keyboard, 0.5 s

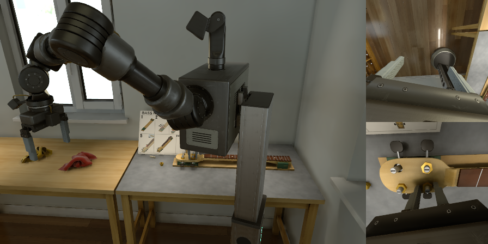R 42 826 1453, 0 100 0, 100 0 10, 32. L -403 359 706, 0 100 0, 39 0 92, 110. Base. Camera 1692, -1 38 93, 100 2 0

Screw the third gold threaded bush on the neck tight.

R> q57
